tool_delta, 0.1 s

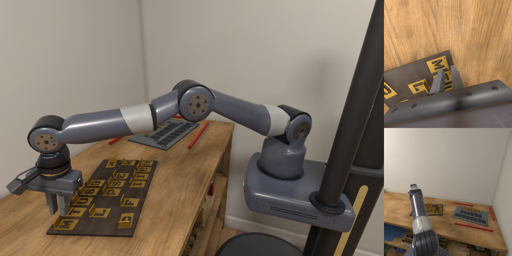R -349 416 429, -16 99 1, -99 -16 3, 17. Base. Camera 468, 0 39 92, 100 -1 0

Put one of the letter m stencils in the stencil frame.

R498500499 B500500500
